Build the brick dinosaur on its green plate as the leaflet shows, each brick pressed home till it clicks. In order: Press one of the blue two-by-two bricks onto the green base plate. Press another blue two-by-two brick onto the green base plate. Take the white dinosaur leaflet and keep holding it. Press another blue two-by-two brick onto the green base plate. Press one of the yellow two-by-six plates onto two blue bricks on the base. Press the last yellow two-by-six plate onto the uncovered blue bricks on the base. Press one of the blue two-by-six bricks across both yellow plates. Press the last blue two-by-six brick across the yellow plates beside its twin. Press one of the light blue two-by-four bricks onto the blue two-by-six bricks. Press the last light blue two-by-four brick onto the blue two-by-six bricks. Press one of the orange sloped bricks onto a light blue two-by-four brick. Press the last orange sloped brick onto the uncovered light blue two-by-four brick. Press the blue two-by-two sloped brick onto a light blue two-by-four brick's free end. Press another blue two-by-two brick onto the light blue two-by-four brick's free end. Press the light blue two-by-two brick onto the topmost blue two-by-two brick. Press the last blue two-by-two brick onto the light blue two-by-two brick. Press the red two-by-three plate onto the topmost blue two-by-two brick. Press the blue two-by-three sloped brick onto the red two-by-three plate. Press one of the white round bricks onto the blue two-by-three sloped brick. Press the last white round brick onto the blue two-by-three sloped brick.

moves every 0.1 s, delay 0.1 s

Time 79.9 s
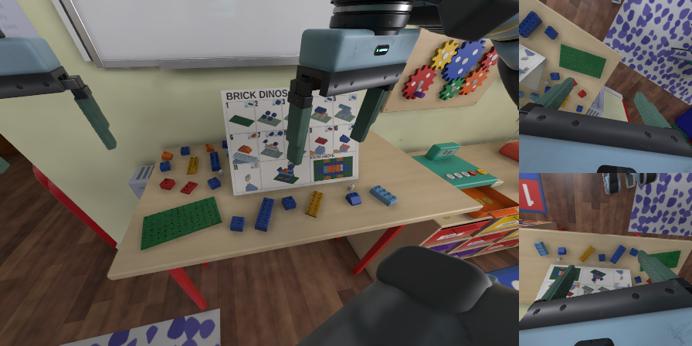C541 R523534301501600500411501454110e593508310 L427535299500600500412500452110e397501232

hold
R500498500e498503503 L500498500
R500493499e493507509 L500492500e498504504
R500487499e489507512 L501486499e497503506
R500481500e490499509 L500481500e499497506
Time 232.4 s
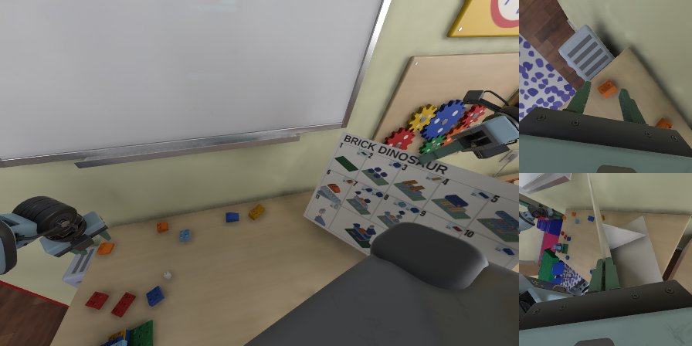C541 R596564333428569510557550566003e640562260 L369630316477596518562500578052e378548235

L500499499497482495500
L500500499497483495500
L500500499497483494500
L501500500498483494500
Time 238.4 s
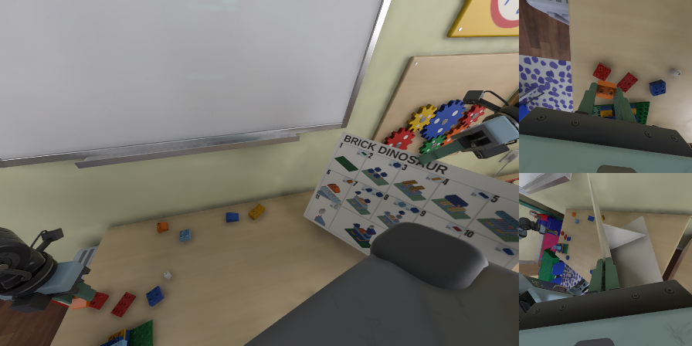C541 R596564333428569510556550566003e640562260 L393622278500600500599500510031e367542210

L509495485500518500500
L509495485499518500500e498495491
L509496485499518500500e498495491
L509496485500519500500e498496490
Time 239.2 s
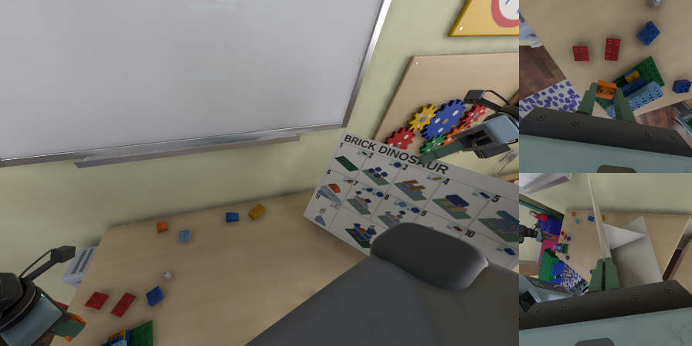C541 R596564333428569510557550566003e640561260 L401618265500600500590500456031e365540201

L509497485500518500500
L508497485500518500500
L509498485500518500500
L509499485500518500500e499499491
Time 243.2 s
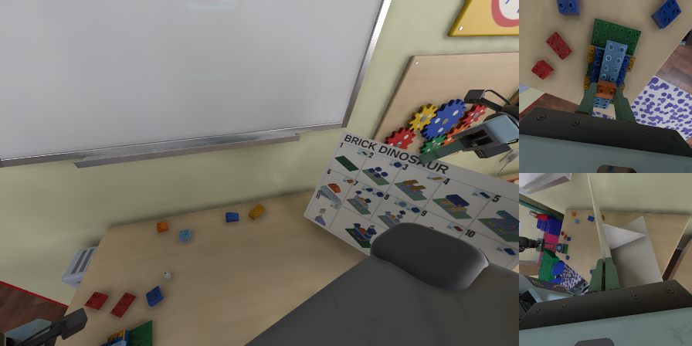C541 R596564333428569510557550566003e640561260 L410621249498600501544502410031e364542193

hold
L500501500500500500500
hold
hold
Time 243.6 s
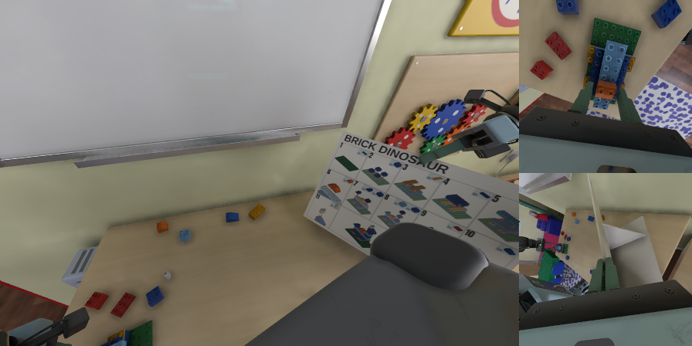C541 R596564333428569510557550566003e640561260 L411621249498600501543502410044e364542193

hold
L500489502500499500500
L500479505501497499500
L500480512501494498500
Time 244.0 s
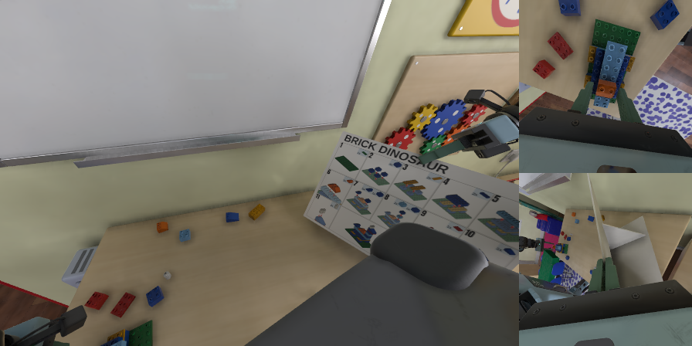C541 R596564333428569510557550566003e640561260 L411618250498600501545502410044e364541193

L500486520501490497500e501491510
L501493528502486496500e502493517
L501498532504484495500e502498516
L501502533504483495500e503502519
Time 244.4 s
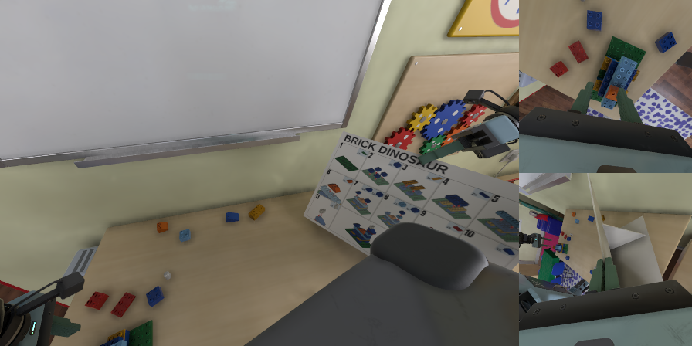C541 R596564333428569510556550566003e640562260 L411613260503600504559501419044e365538197

L501504534504483495500e502502518
L501505534504483495500
L500505534505483496500
L500506535506483497500
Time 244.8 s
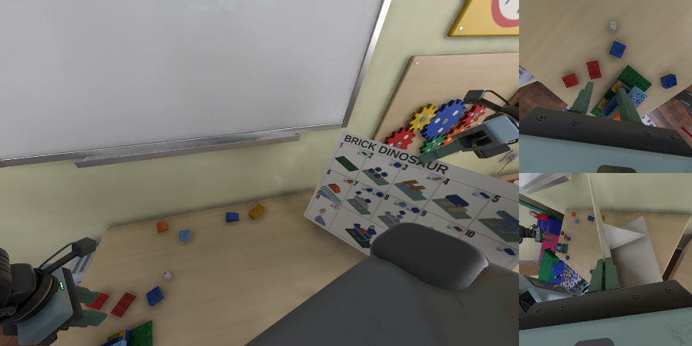C541 R596564333428569510557550566003e640561260 L411614274509599511578501437044e366539205

L500508535506483497500
L500508534505483497500
L500508534506483497500e506504519
L500508534506483497500
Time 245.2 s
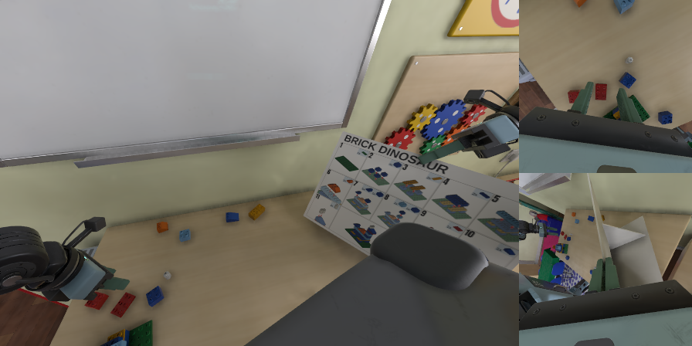C541 R596564333428569510557550566003e640561260 L411617289509597521591501459044e368542213

L499508534506483498500
L499509534506483499500
L499508535507483499500
L498508534507483499500
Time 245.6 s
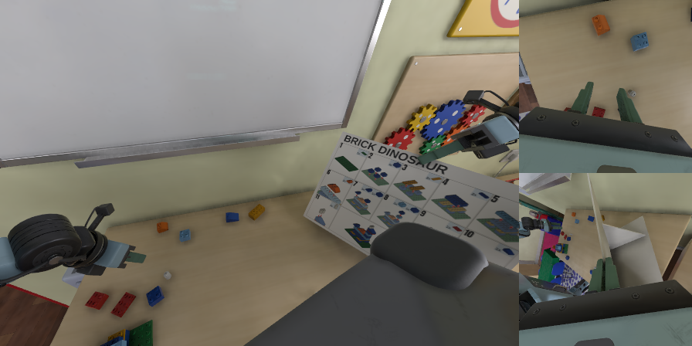C541 R596564333428569510557550566003e640562260 L411621304505595532599500484044e371545222

L498508534507482500500
L499508534506483500500e514507524
L498508534506483500500
L497508533506483501500
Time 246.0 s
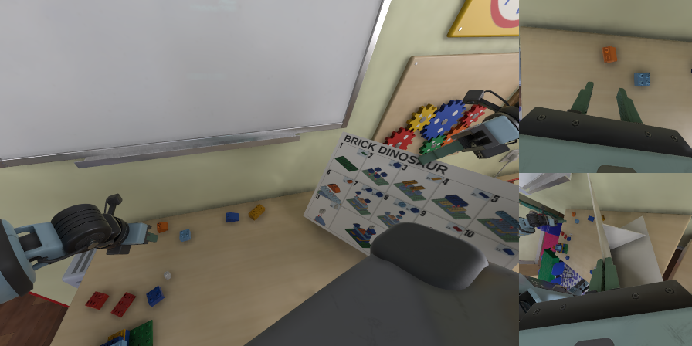C541 R596564333428569510557550566003e640562260 L410625319496591541600500509044e377549232

L498508533507483502500
L498507531506484502500
L498507528505485502500
L498507522504489502500
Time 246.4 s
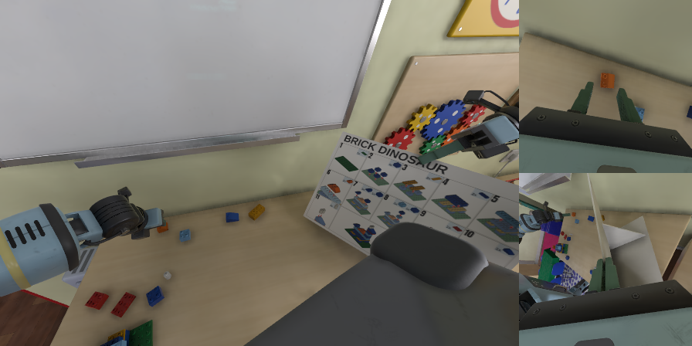C541 R596564333428569510557550566003e640562260 L409628333484587546594500534044e384554242

L499506514503492501500
L499503506
L500501502
hold
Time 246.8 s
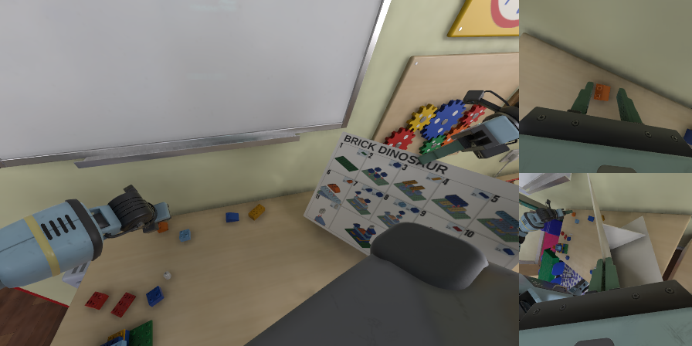C541 R596564333428569510556550566003e640562260 L409630338478585547590500543044e390558247

hold
hold
L499510499500499500500
L498520498e504508503
L499522498500499501500
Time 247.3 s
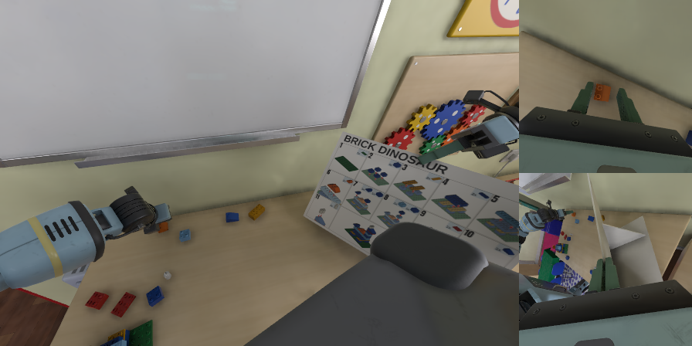C541 R596564333428569510556550566003e640562260 L409633338478585547590500543044e390559247

L500515500
L500508500
hold
hold
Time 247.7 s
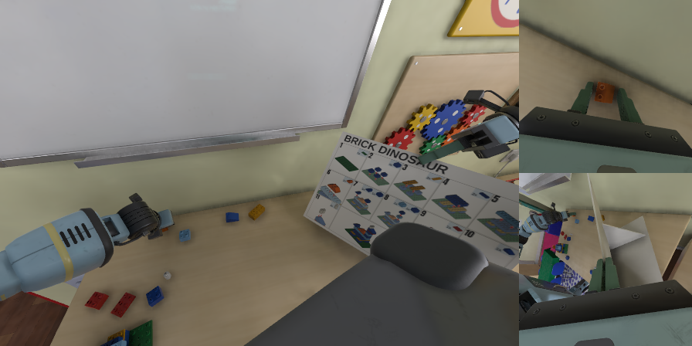C541 R596564333428569510557550566003e640562260 L408638338477585547590500544044e392562248

L500500499500500499485
hold
L500500500500500500500
hold
hold
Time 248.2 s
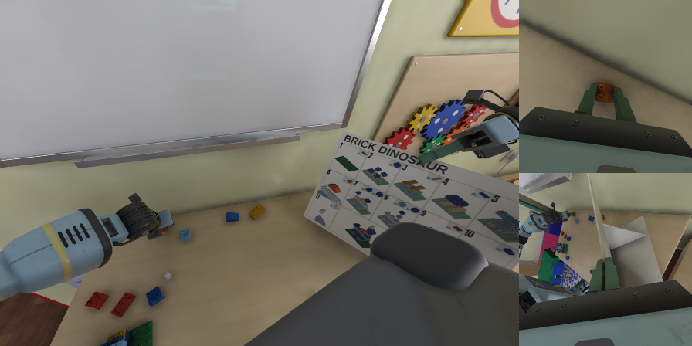C541 R596564333428569510557550566003e640561260 L408638338477585547590500544031e391562248

hold
L502501494
L503501487
L504502483
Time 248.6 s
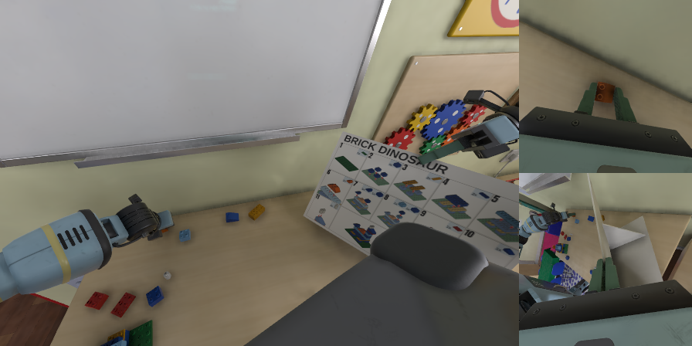C541 R596564333428569510556550566003e640561260 L409638336477585547590500544031e391562247

L504502483
L503502487
L501502492500500500511
L501502496
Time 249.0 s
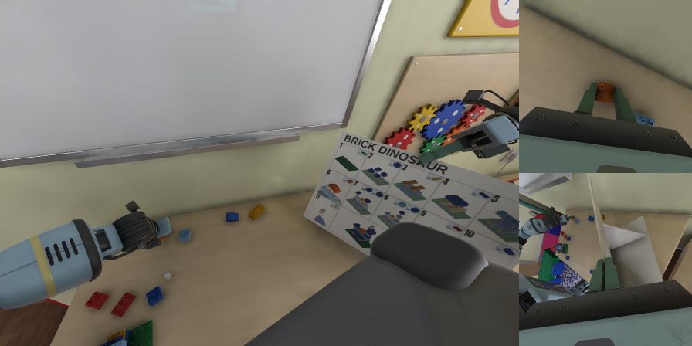C541 R596564333428569510556550566003e640562260 L410638331477585548590500544031e387562244

hold
hold
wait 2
L500491500499501500500
L500483500499503500500
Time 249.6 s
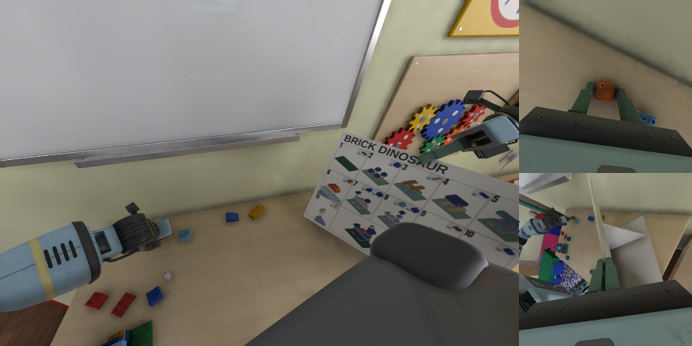C541 R596564333428569510557550566003e640561260 L411639330477585547590500544043e387562243

L500481501500509500500
L500488501501514500500e491487492
L500492501500517499500
L500494501500519499500
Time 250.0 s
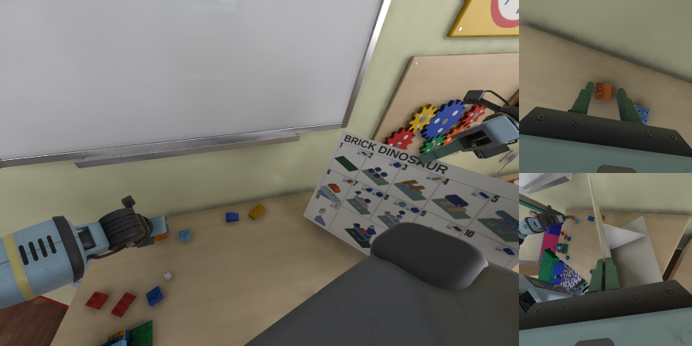C541 R596564333428569510556550566003e640562260 L411632330484585550596500529043e384557241

L500496501500519500500
L500496501500519500509
L501496501500519500500
L501498500501519500500
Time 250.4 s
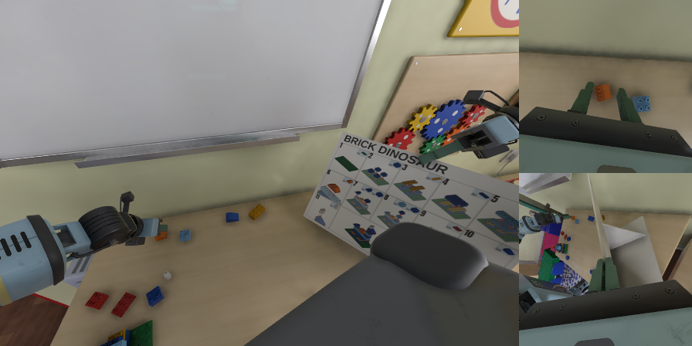C541 R596564333428569510556550566003e640562260 L411630331499585552600500501050e381554238

L500498500501519500500
L500498500500520500500
L501498500500520500500
L501499500500519500500
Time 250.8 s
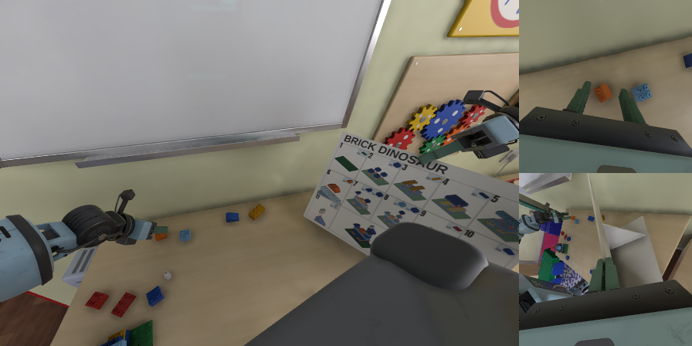C541 R596564333428569510557550566003e640562260 L411629331514585550596500473052e380553236

L500499499500519500500
L500499499500520500500
L500499499500520500500
L501500499501519500500
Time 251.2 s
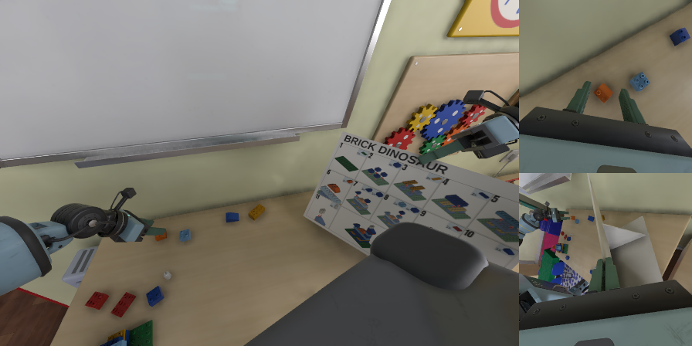C541 R596564333428569510557550566003e640562260 L411629330528585544585500447052e380557235

L501500498501519500500
L500500498500520500500
L500499499500520500500
L500499499500519500500
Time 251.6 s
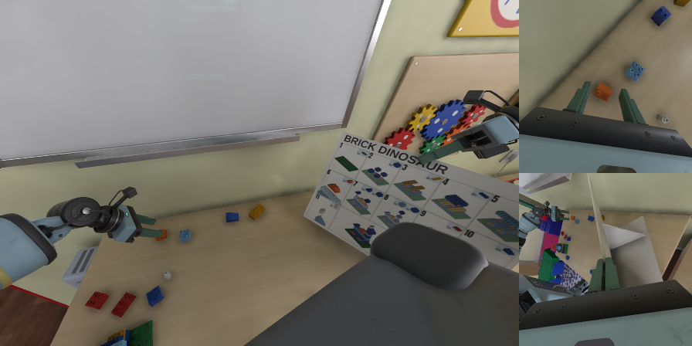C541 R596564333428569510557550566003e640562260 L411629330540585534566500425052e381561237

L500500498500516501500
L500500498501514501500
L500500499500510500500
L500500500500505500500
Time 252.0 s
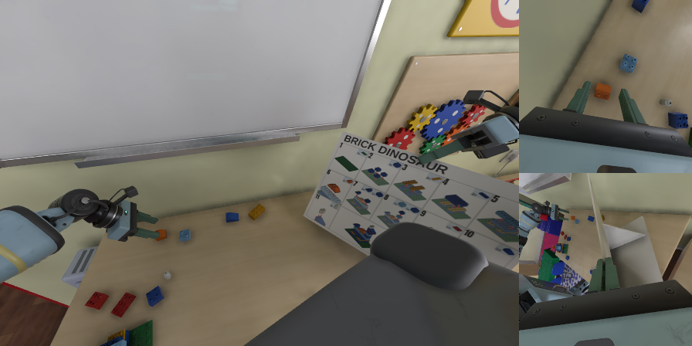C541 R596564333428569510557550566003e640562260 L411629329546585525547501412052e385564240

L499500500500502500500
hold
hold
hold
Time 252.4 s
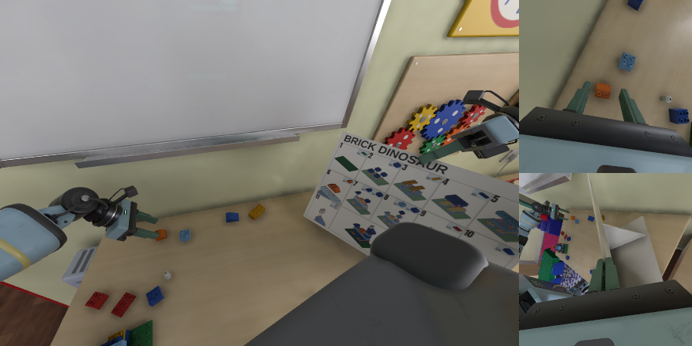C541 R596564333428569510557550566003e640562260 L411629329547585523544500410052e386564241

hold
L500511501
L500521501
L501522501
L500515501
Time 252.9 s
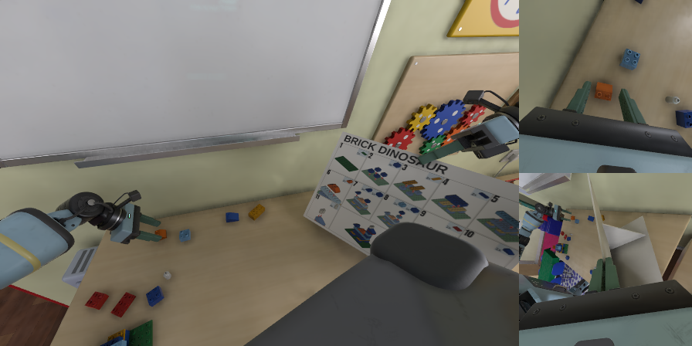C541 R596564333428569510557550566003e640562260 L411634329547585523544500410052e388567242

L500509500
hold
hold
L500500499500500500460
L500500499500500500460
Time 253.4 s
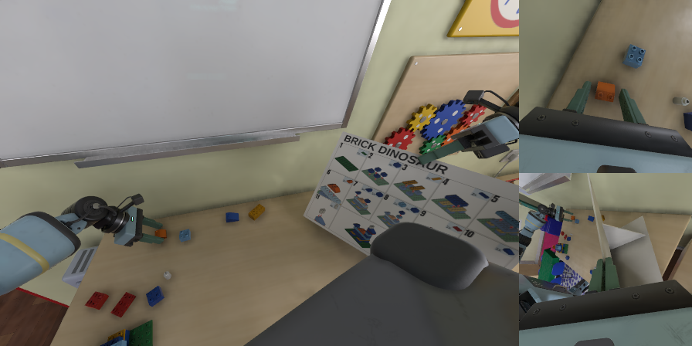C541 R596564333428569510557550566003e640562260 L411637330547585523544500410052e389569243

L500500500500500500460
L500500500500500500465
hold
hold
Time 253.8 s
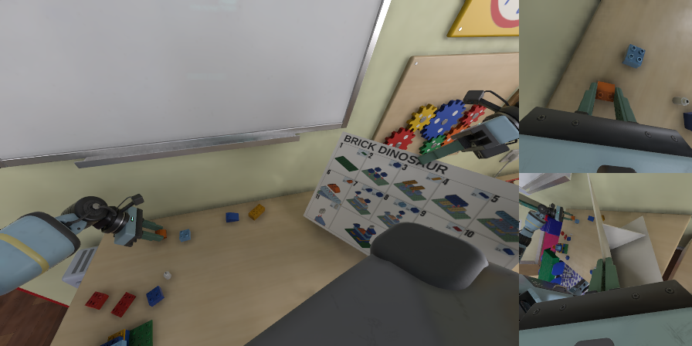C541 R596564333428569510557550566003e640562260 L412637329547585523544500410031e389569243

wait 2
L495490495
L489480487e482485486
L480477475e473482474
L474480465500501500500
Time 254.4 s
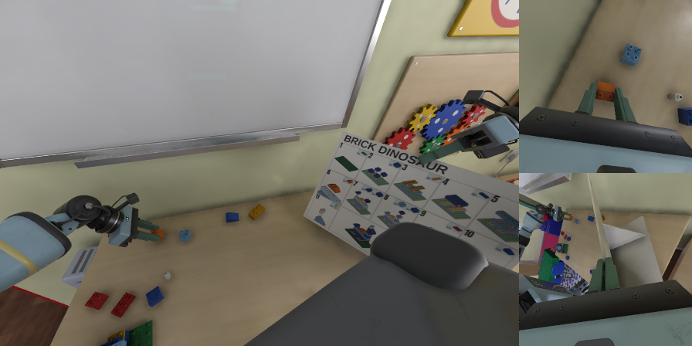C541 R596564333428569510556550566003e640561259 L409633327547585523544500410031e385566240

L469480460
L468480459
L468481459
L469481460
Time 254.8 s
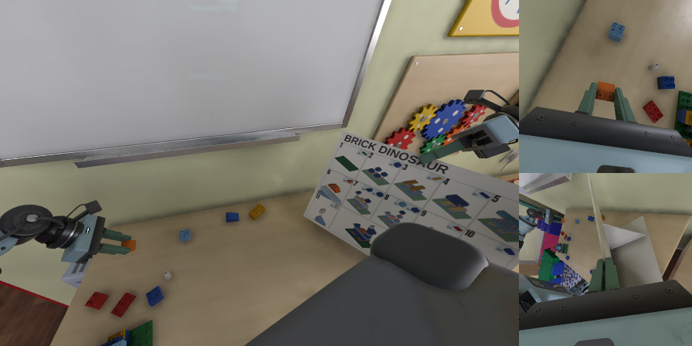C541 R596564333428569510556550566003e640561260 L397624311547585524544501410031e373560223

L468481460
L468481459e488487461
L468481459e491487461
L469481459e493489464
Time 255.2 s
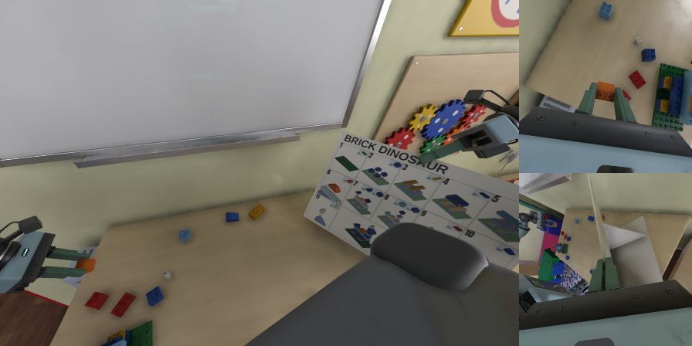C541 R596564333428569510556550566003e640561260 L383616293547585523544501410031e366555205

L468481460
L469483460
L473484466
L479488472
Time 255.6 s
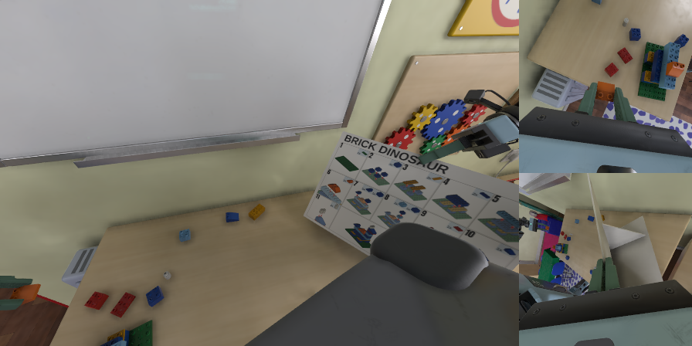C541 R596564333428569510557550566003e640561260 L370608275547585523544501410031e364551189

L486491482
L491495490
L496498496
hold
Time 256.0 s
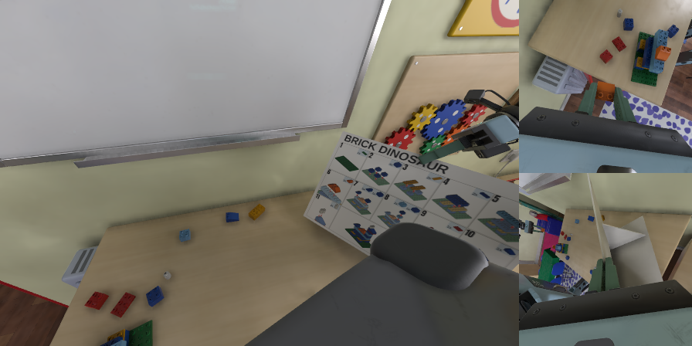C541 R596564333428569510557550566003e640561260 L363604267547585523543500410031e364549183

hold
hold
B497497500
B492491500
B487485500
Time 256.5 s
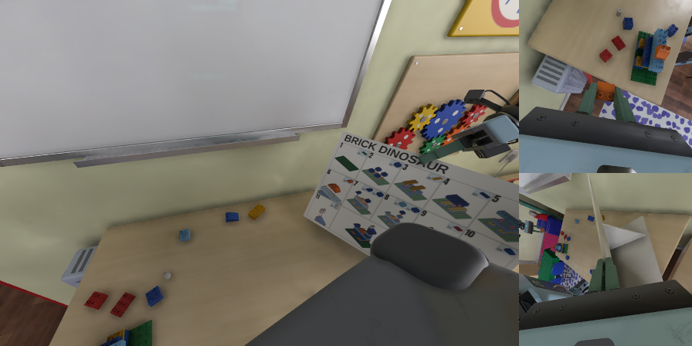C541 R596564333428569510557550566003e640561259 L363604266547585523543500410031e364549182

B482479501
B477474501
B473470501
B471467501
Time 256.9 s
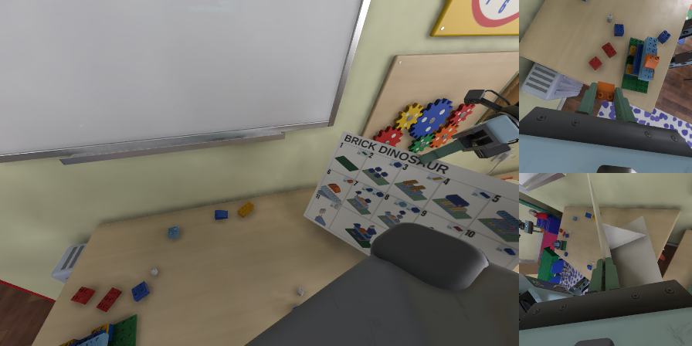C541 R596564333428569510557550566003e638561260 L363604266547585523543500410031e362549183

B470465501
B469464500
B469465500
B471467501
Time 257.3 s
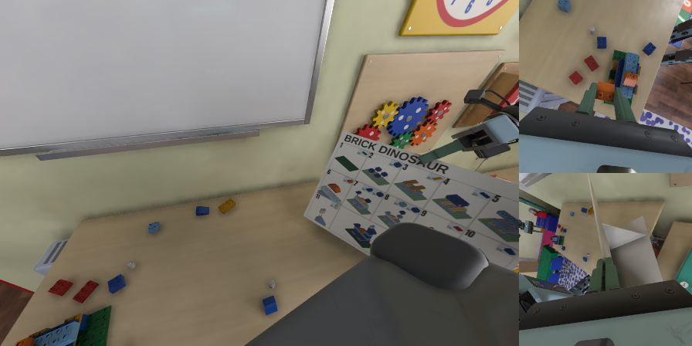C541 R596564333428569510557550566003e637561260 L363604266547585523543500410031e362549183

B473470501
B477473501
B481478501
B485483500
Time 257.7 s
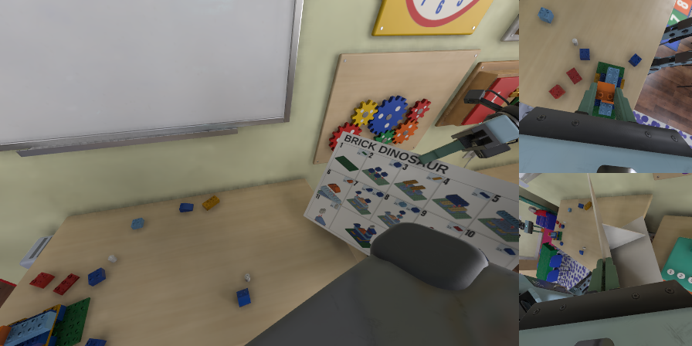C541 R596564333428569510556550566003e639561260 L363604266547585523543501410031e364549182

B490489500
hold
hold
hold
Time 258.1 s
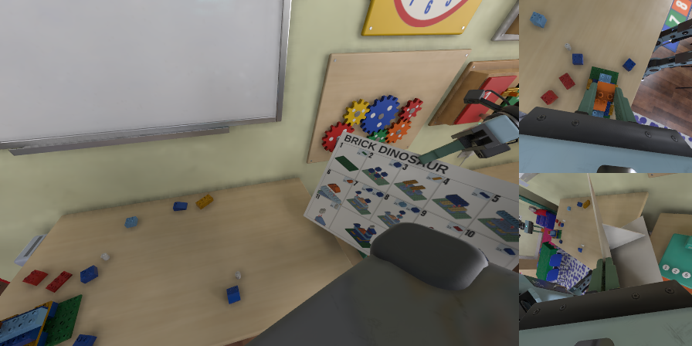C541 R596564333428569510556550566003e639561260 L362604266547585523543501410031e364549182

hold
hold
hold
hold
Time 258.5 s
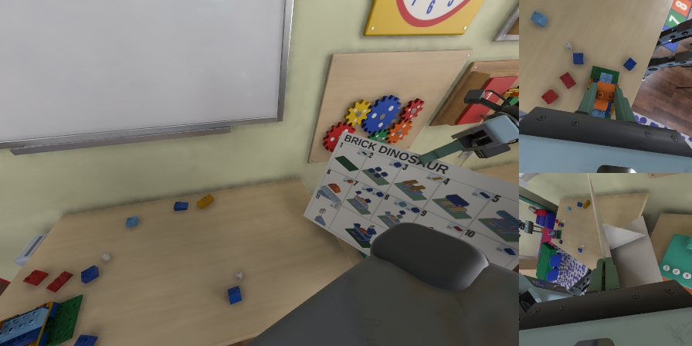C541 R596564333428569510556550566003e640561260 L363604266547585523543500410031e364549182

hold
L501509500
L502517500
L502517500
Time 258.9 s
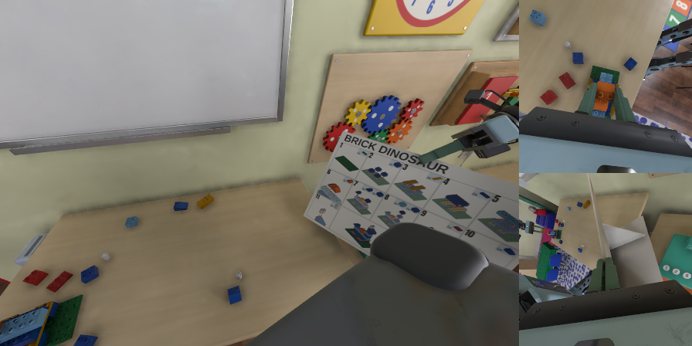C541 R596564333428569510556550566003e640561260 L363606266547585523543500410031e364550182

L501511500500501500500
hold
L500502500
hold
